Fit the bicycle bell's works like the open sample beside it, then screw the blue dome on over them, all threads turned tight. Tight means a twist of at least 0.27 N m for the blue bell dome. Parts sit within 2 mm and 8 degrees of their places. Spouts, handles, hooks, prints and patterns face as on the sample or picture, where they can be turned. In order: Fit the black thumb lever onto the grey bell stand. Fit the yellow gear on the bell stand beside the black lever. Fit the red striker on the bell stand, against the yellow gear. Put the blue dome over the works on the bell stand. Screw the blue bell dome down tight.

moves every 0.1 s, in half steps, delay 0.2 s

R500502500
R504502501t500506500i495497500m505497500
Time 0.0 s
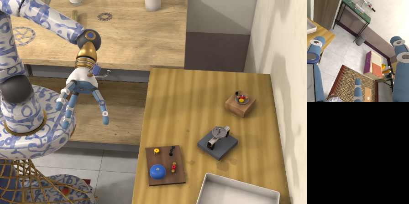C546 R444726454493536407400491504142t500418647i571541647m429541647e374682538

R507502504t500512500i490494500m510494500
R509502505i490494500m510494500
R503502503t500509499i491495499m509495499
Rt500506500i491495500m509495500
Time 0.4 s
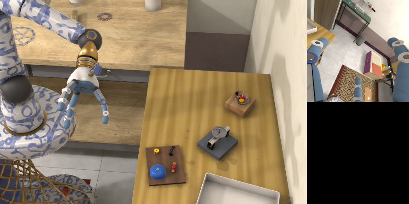C546 R444726454493536407400491504136t500424647i566538647m434538647e375682537

Rt500506500i490495500m510495500
Rt500506500i490494500m510494500
Rt500507500i490494500m510494500
Rt500507500i490494500m510494500
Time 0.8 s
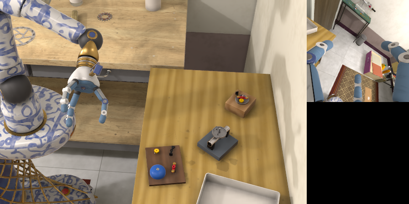C546 R445726455493536407400491504108t500435647i553531647m447531647e375682537

R500504500t500508500i490494500m510494500
Rt500508500i490494500m510494500
Rt500509500i490494500m510494500
Rt500509500i489494500m511494500
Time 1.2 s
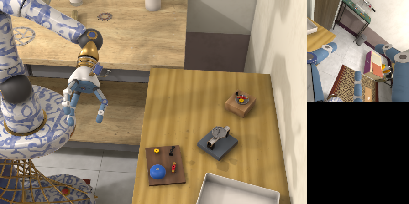C546 R445726455493536407400491504084t500444647i541524647m459524647e375682537

Rt500509500i489494500m511494500
Rt500512500i489494500m511494500
Rt500512500i489494500m511494500
Rt500512500i490494500m510494500
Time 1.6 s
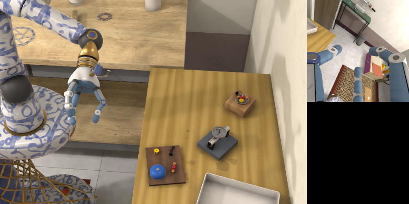C546 R445726455493536407400491504062t500454647i531518647m469518647e375682537

Rt500512500i495497500m505497500 B504500500
Rt500512500i496498500m504498500 B512500500
Rt500508500i497498499m503498499 B521500500
Rt500510496i485491493m515491493 B529500500
